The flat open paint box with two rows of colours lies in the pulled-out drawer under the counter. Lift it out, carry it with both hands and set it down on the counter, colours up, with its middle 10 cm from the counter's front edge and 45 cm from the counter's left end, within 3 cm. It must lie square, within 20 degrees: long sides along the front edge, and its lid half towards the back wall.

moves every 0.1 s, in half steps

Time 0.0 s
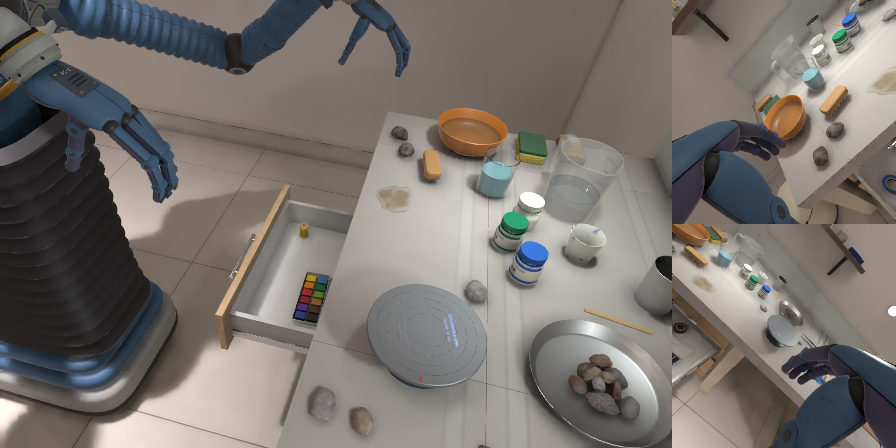C542 R438595382500600500597500476116t515473639i523611642m506611642r489611637e350589293 L531619529500600500403500524116t515527639i523389642m506389642r489388637e439646597

R498496500 L498496500
R504506504t500503501i500496500m500496500r500496500 L490504497t500497501i500504500m500504500r500504500
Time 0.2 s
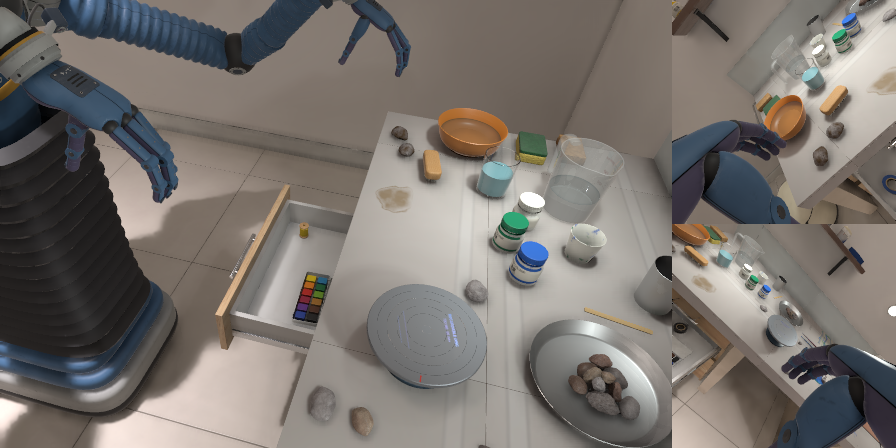C542 R438595382500600500597500476116t515473639i523611642m506611642r489611637e349589293 L531619529500600500403500524116t515527639i523389642m506389642r489389637e440646597

R511522511t500506502i500493500m500493500r500493500 L479516491t500494502i500507500m500507500r500507500
R519540519t500509502i500490500m500490500r500490500 L469532482498498500500t500491502i500510500m500510500r500510500
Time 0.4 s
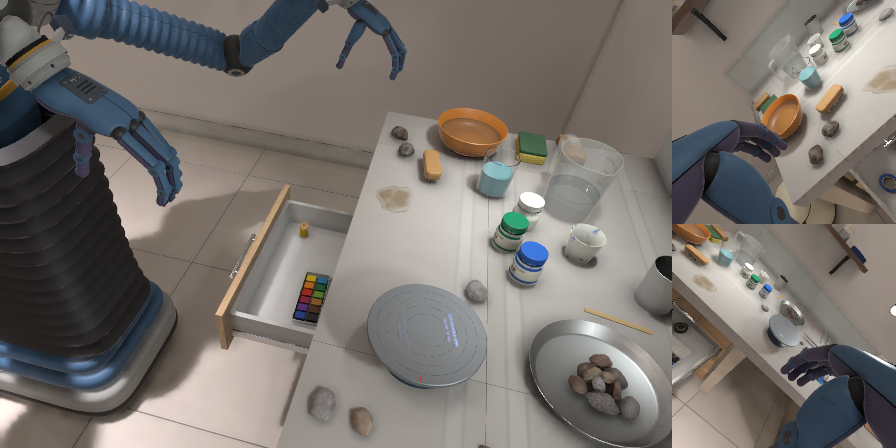C542 R440599383500600500597500476112t515478640i523605642m506605642r489606637e351590294 L529621528500600500403500524112t515522640i523395642m506395642r490394637e438647597

R527554524502502500500t500510501i500490500m500490500r500490500 L462540475t500490501i500510500m500510500r500510500
R534568528504502498500t500509503i500490500m500490500r500490500 L454554471498496502500t500492503i500510500m500511500r500510500
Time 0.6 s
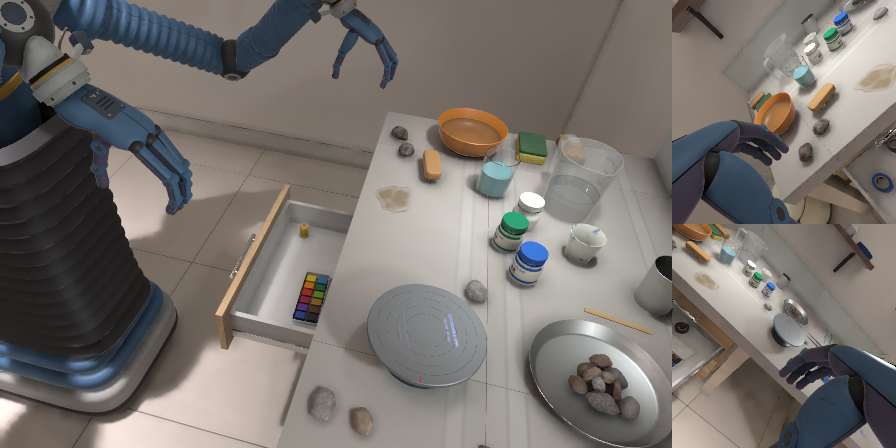C542 R443606386499600501597501475098t515485641i523598642m506598642r490599637e353593295 L524626525500600499403500523099t515515641i523402642m506402642r490401637e436651597

R542580533504502498500t500509501i500490500m500490500r500490500 L448564465496496502500t500491501i500510500m500510500r500510500
R544586535504502498500t500511500i500490500m500489500r500489500e537544518 L447574456496496502500t500489500i500511500m500510500r500511500
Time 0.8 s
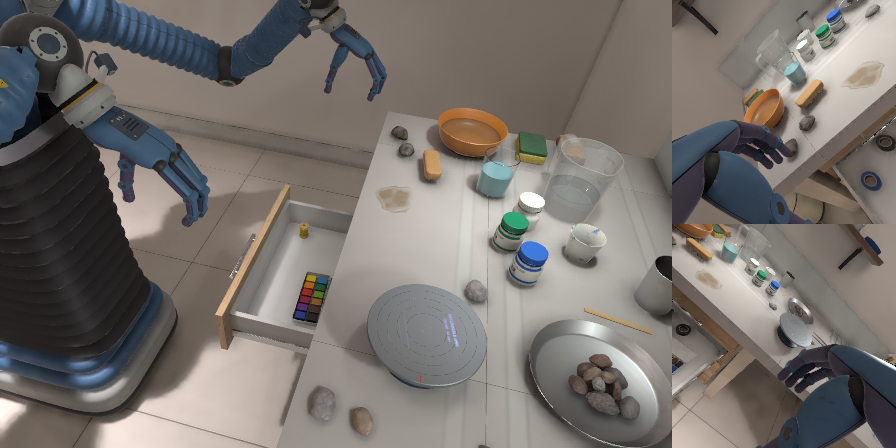C542 R448615390500600503597501475085t515491643i523591642m506592642r490592637e357597296 L519634521500600498402500521086t515509643i523409642m506409642r490408637e432656598

R546590537504502498500t500512500i500490500m500489500r500489500e537544520 L451576455496494502500t500495498i500511500m500510500r500511500
R544588537504504498500t500504500i500489500m500489500r500489500e537548522 L457578453496494504500t500497499i500510500m500511500r500511500
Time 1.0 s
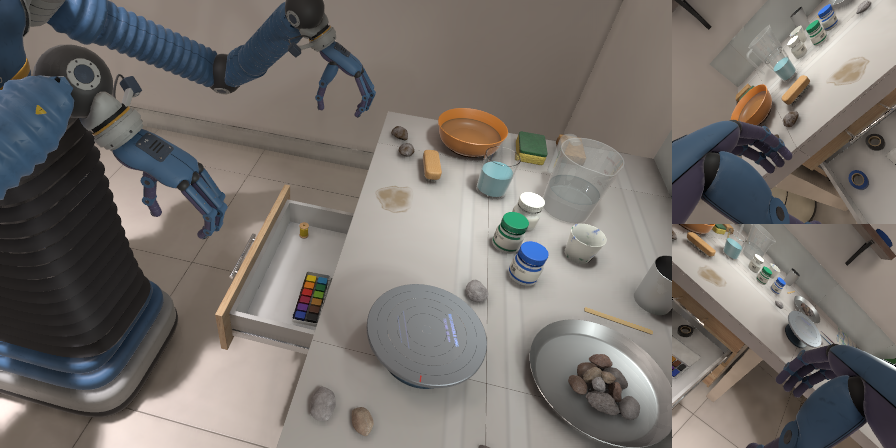C542 R453625394500600504596501474071t515498643i523585642m506584642r490585637e361602298 L514643515499600496402500519075t515506642i523416642m506415642r490415637e428662597

R544588537506504498500t500503500i500489500m500490500r500490500e536552524 L465578454494494502500t500496500i500510500m500511500r500510500
R546590535506504498500i500489500m500490500r500490500e534554524 L469582452494494502500t500492498i500510500m500511500r500510500
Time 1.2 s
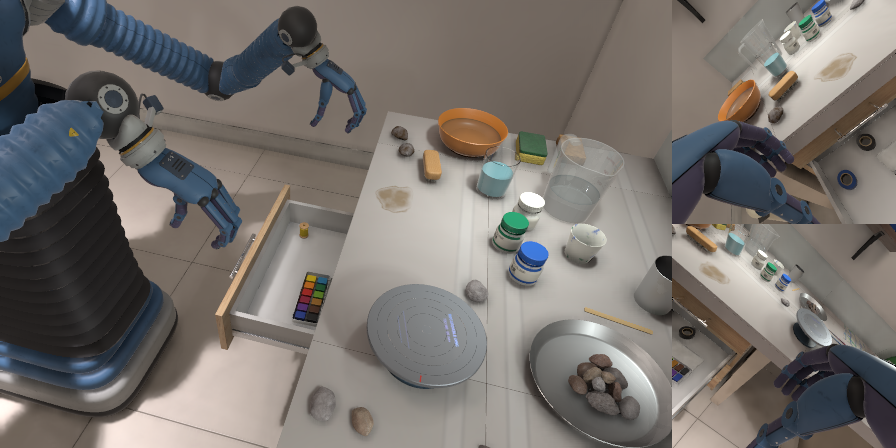C542 R458635398500600506596502472065t515497643i523577642m506578642r490578637e365607301 L510652510498600494401499517067t515505643i523422642m506423642r490422637e424668596

R546592535506504498500t500506499i500490500m500490500r500490500e534554528 L475586450494494504500t500492500i500511500m500511500r500510500
R546586535t500506501i500490500m500489500r500489500 L481582449496494502500t500493501i500511500m500510500r500511500
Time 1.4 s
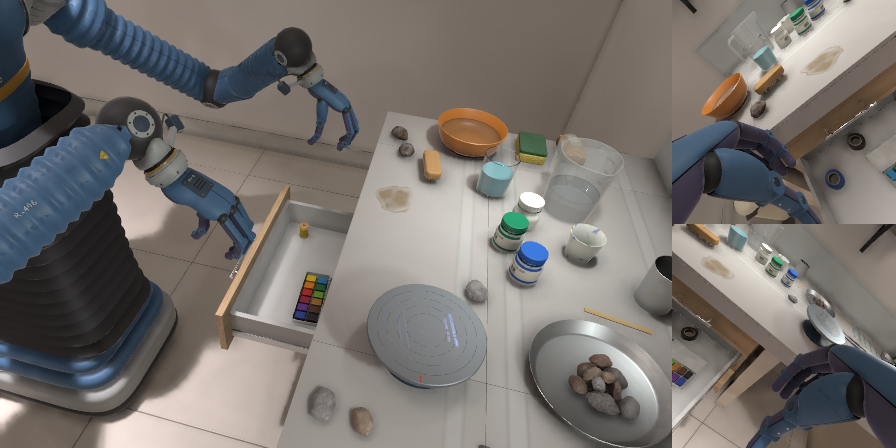C542 R463644401500600508596502471055t515500643i523570642m506571642r490571637e368612304 L508661505497600492401498514055t515500643i523430642m506430642r490429637e421673593

R544588535504502498500t500508501i500495500m500495500r500495500 L485584449496494502500t500492501i500505500m500505500r500505500
R544590537506504498500t500510501i500495500m500495500r500495500 L491586447494494502500t500490501i500504500m500504500r500505500
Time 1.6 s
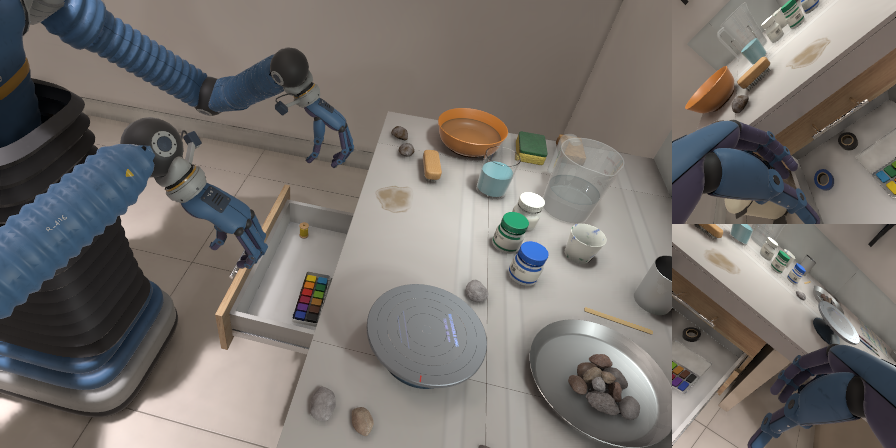C542 R468654405500600510595503470046t515506644i523566642m506567642r490567637e372618307 L507671499497599490401498512046t515494644i523434642m506434642r490433637e417678590

R546590537506504498500t500510501e532554534 L497584448494494502500t500489501
R546588535504504498500t500511501r500498500e532550536 L499584448496494502500t500489501i500502500r500502500
